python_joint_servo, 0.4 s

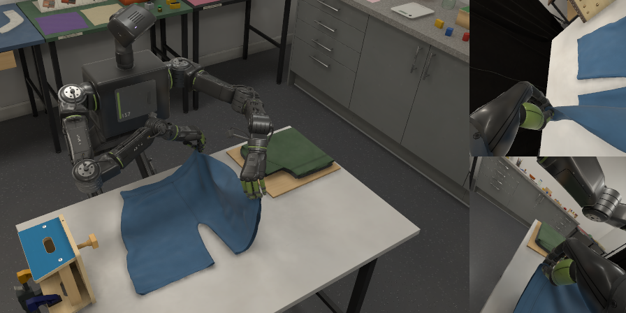R joints 69 16 -81 125 54 -51 25, 273 155 121, 2 32 -95, 7 94 32, 0, tips 17 47 121, 19 60 126, 5 56 125, -13 51 121, -28 53 109. L joints 88 23 -65 57 80 -67 -32, 684 128 212, 24 12 -96, -54 84 -4, 0, tips 17 -45 122, 18 -59 126, 4 -53 124, -12 -50 122, -27 -52 109. Torso joints 320. Base. Camera 1635 -645 1315, -64 46 -62, 56 83 5
right.servo_j([1.205, 0.282, -1.417, 2.180, 0.941, -0.894, 0.431])
right.gripper.move(0.000)
right.move_thumb(0.017, 0.047, 0.121)
right.move_index(0.019, 0.060, 0.126)
right.move_middle(0.005, 0.056, 0.125)
right.move_ring(-0.013, 0.051, 0.121)
right.move_little(-0.028, 0.053, 0.109)
left.servo_j([1.531, 0.401, -1.141, 0.988, 1.400, -1.171, -0.556])
left.gripper.move(0.000)
left.move_thumb(0.017, -0.045, 0.122)
left.move_index(0.018, -0.059, 0.126)
left.move_middle(0.004, -0.053, 0.124)
left.move_ring(-0.012, -0.050, 0.122)
left.move_little(-0.027, -0.052, 0.109)
torso.move(0.320)
base.move(0.000, 0.000, 0.000)

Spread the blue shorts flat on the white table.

right.servo_j([1.204, 0.288, -1.416, 2.185, 0.941, -0.892, 0.431])
right.move_thumb(0.019, 0.067, 0.110)
right.move_index(0.019, 0.041, 0.118)
right.move_middle(0.005, 0.048, 0.121)
left.servo_j([1.533, 0.398, -1.143, 0.987, 1.397, -1.171, -0.553])
left.move_thumb(0.019, -0.067, 0.111)
left.move_index(0.020, -0.040, 0.118)
left.move_middle(0.004, -0.048, 0.122)
base.move(0.000, -0.005, 0.000)
